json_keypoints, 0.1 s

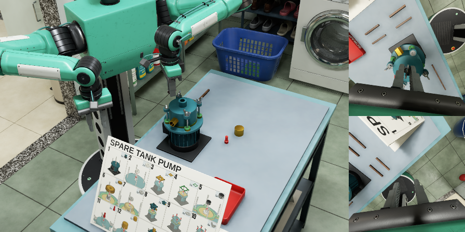R 517 -314 260, -1 -1 -100, -16 -99 1, 32. L 526 -27 279, 0 0 -100, -95 30 0, 13. Base. Camera 1564 -676 1123, -67 42 -61, 56 83 -4
{"right": {"points": [518.7, -312.8, 380.4, 521.4, -288.2, 260.2, 513.2, -339.1, 260.6]}, "left": {"points": [525.5, -27.1, 399.4, 510.5, -21.7, 279.4, 541.6, -31.6, 279.5]}, "base": [0.0, 0.0, 0.000]}

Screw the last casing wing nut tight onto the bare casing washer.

{"right": {"points": [518.8, -312.5, 380.3, 521.5, -288.0, 260.1, 513.3, -338.9, 260.6]}, "left": {"points": [507.1, -40.3, 383.0, 494.1, -38.1, 262.9, 521.1, -41.9, 263.0]}}
